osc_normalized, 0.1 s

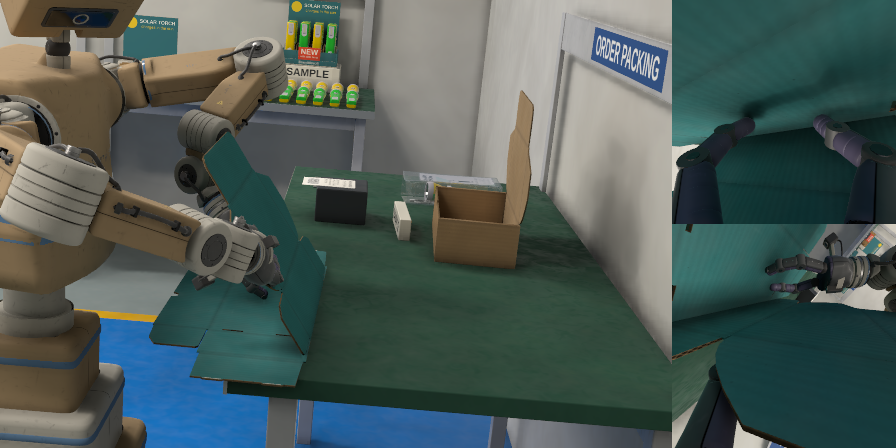R 389 -123 901, 16 94 -30, -53 34 77, 0, tips 0 -4 146, 0 7 146. L 388 52 797, 62 -39 -68, 53 85 0, 55, tips 0 36 146, 0 -36 147. Base. Camera 489 -1576 1347, 0 97 -26, 100 2 8

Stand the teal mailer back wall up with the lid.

[0.091, -0.019, 0.030, 0.039, 0.168, -0.017, 1.00, 0.000, 0.000, 0.000, 0.000, 0.000, 0.000, 0.000, 0.000, 0.000, 0.000, 0.000, 0.000, 0.10, 0.000, 0.000, 0.000, 0.000, 0.000, 0.000, 0.000, 0.000, 0.000]
